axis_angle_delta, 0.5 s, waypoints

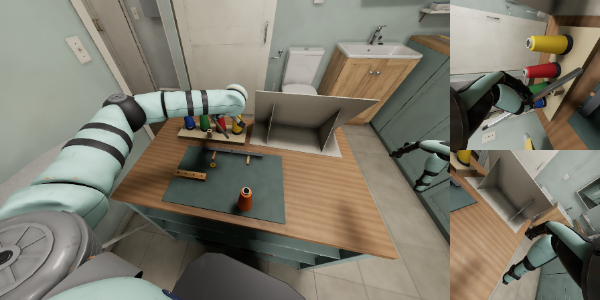R 488 -292 233, 0 0 -100, 99 15 0, 81, tips 13 -10 103, 18 89 104, 3 90 105. L 607 280 176, -11 61 -78, -98 -18 0, 6, tips 13 -30 104, 20 -48 105, 5 -48 105. Base. Camera 142 30 558, 61 27 -74, 36 -93 -5

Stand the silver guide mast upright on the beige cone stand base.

right position: 0.0 0.0 0.0; thumb: 0.0 0.0 0.0
left position: 3.5 4.3 3.2; rotation: 0.99 0.14 0.02 29.9; gripper: 0.0; thumb: 0.1 -1.0 -0.3; index: -0.1 0.5 -0.2; middle: 0.0 0.4 -0.2
base: 0.0 0.0 0.0
